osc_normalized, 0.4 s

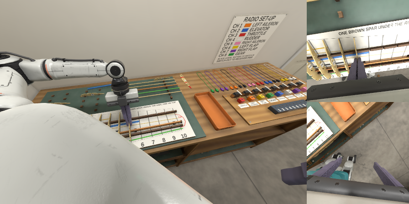R 297 -225 269, 0 0 -100, 0 -100 0, 128. L 280 288 57, -24 -25 -94, 72 -70 0, 2. Base. Head 34 49. Camera 135 44 504, 55 37 -75, 56 -83 0

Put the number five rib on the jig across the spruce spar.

[0.000, 0.000, 0.000, 0.000, 0.000, 0.000, -1.00, 0.000, 0.000, -0.006, 0.000, 0.000, 0.000, 0.65, 0.000, 0.000, 0.000, 0.000, 0.000]
